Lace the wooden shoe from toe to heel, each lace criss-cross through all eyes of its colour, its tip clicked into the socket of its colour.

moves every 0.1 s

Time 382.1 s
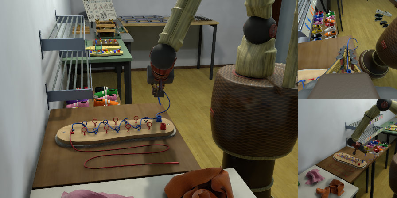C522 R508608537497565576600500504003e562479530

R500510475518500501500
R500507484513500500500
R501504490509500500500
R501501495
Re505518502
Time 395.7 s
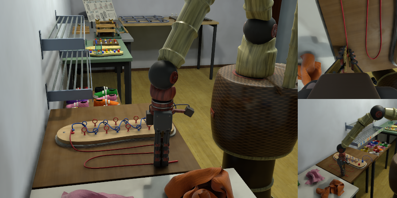C522 R509635458499600499496501600003e561493514

hold
R500495502
R498488501
R494478500500499500500
R490471500500498500500
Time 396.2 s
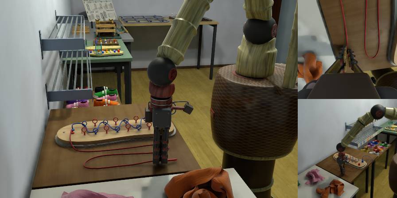C522 R507632458500600500496500600003e561492515

R486472501500495500500
R481478502500491500500
R475487506500484500500
R467493509500477500500
R457495511500470500500
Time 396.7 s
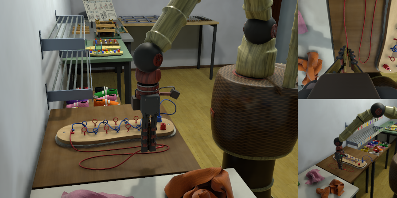C522 R496623459500600500475500597003e557490518

R452496514500465500500
R448496514500462501500
R447496515500461501500
R447495515500461501500
R447496515499461501500
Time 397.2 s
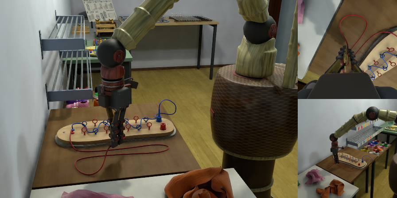C522 R470622466501600500422500562003e543499520

R450498517499461501500
R455501520500462501500
R464504522500465501500
R473505522500471501500
R483505519499478501500
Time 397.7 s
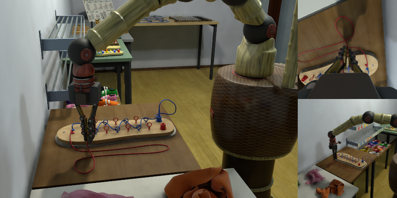C522 R449624476500600500400500506003e531509524

R489503514500485501500
R495501508500491500500
R498500504500496500500
hold
hold
